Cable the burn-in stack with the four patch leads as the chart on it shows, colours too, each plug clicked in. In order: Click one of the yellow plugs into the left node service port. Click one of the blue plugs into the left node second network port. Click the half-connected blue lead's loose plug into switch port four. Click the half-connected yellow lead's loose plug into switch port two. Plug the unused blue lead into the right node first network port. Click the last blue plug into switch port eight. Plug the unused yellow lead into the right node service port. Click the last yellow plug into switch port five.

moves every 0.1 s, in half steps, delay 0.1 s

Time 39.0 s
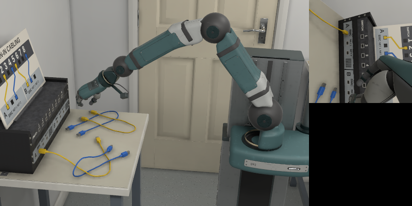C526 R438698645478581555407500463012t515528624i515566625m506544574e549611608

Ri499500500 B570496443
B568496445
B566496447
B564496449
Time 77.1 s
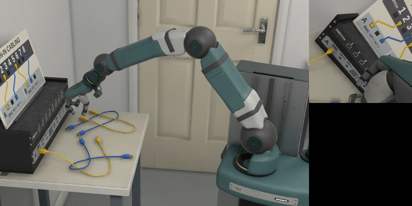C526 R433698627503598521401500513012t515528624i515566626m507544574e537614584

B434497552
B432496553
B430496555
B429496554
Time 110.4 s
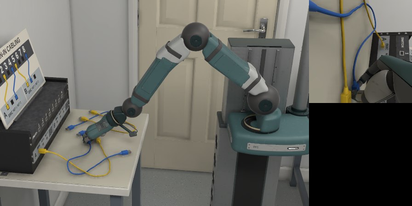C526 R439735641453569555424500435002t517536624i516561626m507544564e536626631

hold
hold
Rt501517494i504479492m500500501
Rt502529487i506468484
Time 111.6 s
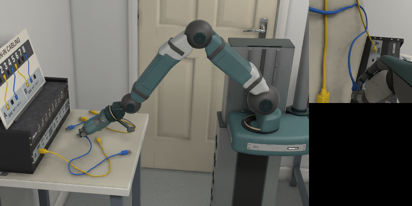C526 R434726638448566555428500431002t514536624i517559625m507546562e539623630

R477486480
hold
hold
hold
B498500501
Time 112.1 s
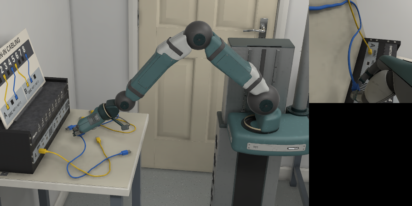C526 R430723635447566554429500430002t515535624i517559625m507546562e539623628

B494500505
B487500511
R501498502 B479500517
B472499522
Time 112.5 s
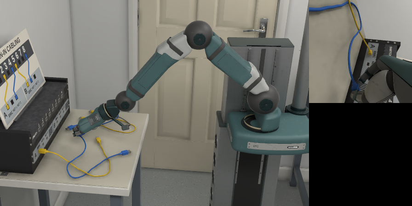C526 R430724634446566553430500429002t515535624i517559625m507546562e539623630

R500500500t505518494m500499501 B466499527
B459499531
B454499535
B449498541
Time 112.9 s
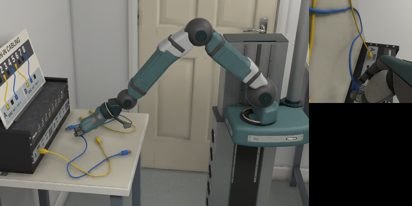C526 R431723635442566548436500423002t516535624i517559625m507545562e540623639

B444498545
B440498547
R500500500 B436497550
B433497554
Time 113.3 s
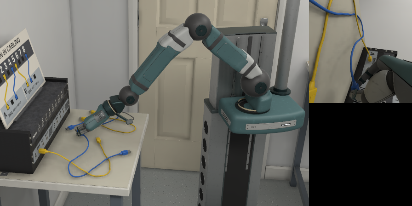C526 R433723637436566540447500415002t517535624i517559625m507545562e540623656

B431496555
B430496557
B428496557
B428496556
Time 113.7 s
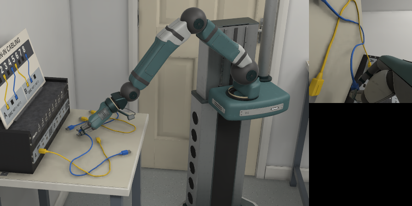C526 R435723638430566528462500407002t517535624i517559625m507545562e537623675

B429496556
B431496555
B432496553
B436497550
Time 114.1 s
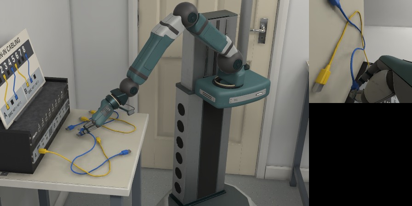C526 R436723640427566517477500403002t517535624i517559625m507545562e530623694

B439497547
B443497545
B447497542
R500500500 B452498537
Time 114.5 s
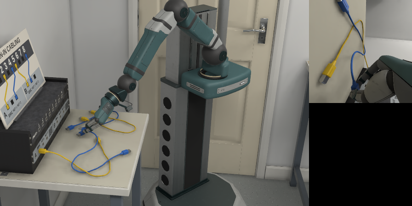C526 R437723642425566504494500400002t517535624i517559625m507545562e522623710

B458498531
B465498527
B472499522
R502500499 B478499516
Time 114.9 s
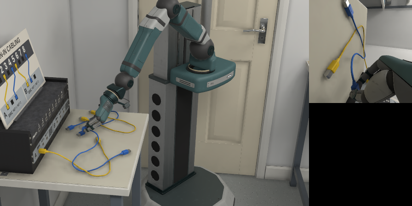C526 R437723644425566496505500400002t517535624i517559625m507545562e514623720

R498500501 B484499511
B491499506
Rt501518493
hold
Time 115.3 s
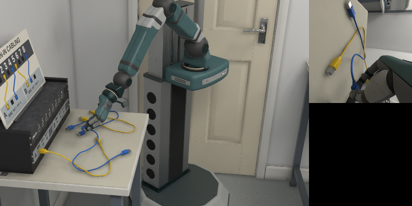C526 R436723645425566494508500400002t517535624i517559625m507545562e511623724

hold
hold
hold
hold
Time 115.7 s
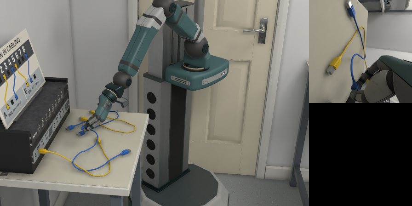C526 R436723645425566494508500400002t517535624i517559625m507545562e511623724

hold
hold
R482486481499502496500 B500500500
R463476460498506491500
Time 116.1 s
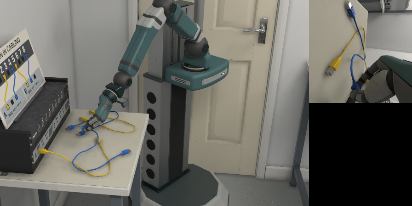C526 R436723645425566494508500400002t517535624i517559625m507545562e511623724

R449488446497508487500
R444502440496510485500
R445510441496510488500t502520493i502480492
R446510449497508490500t503523491i503477490
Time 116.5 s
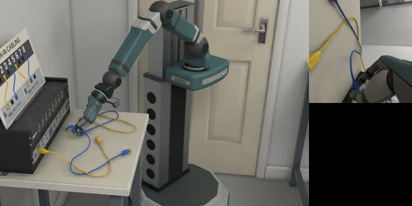C526 R426721635431572497502498400002t517535624i517559625m507545562e506631720

R450510463497508493500t503527488i505474487
R455508480496506495500t504531486i506471485
R462504492499504498500t504534483i506468482
R470502498500504500500t503528488i505474488m500501500
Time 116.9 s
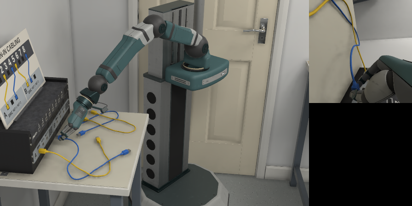C526 R415724627435576500496496400002t517535624i516559625m507545562e500643715

R483502501t502521492i503481492m500501499
Rt502518494i503484494
R500498500498500501500
Rm500500501
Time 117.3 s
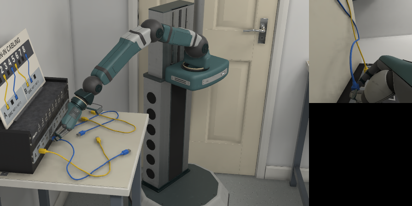C526 R411724626436577501494496400002t517535624i516559625m507546562e498647714

hold
hold
R497500500504498499500
R493500498509496498500
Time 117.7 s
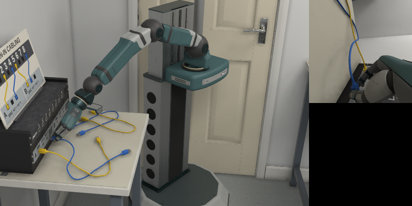C526 R411724626435576500494496400003t517535625i517559625m507546563e498647714

R492500499509498498500
R493500501
R494498502
R496498501
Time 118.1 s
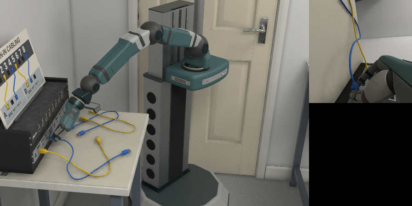C526 R410724626436577503496501400003t517535625i517559625m507546563e497649714

R497500500
R499502498498500501500
R497502497497500503500
R497502497496502501500
